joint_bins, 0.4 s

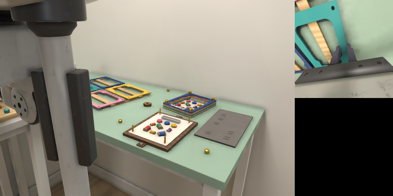R joints -71 93 83 85 87 97 109, 745 275 21, 1 -1 -100, -84 54 -1, 20. Torso joints 543. Base. Camera -205 -377 371, 91 23 -35, 25 -97 1

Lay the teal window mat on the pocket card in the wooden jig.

128 132 124 129 124 132 127 27 128 128 128 128
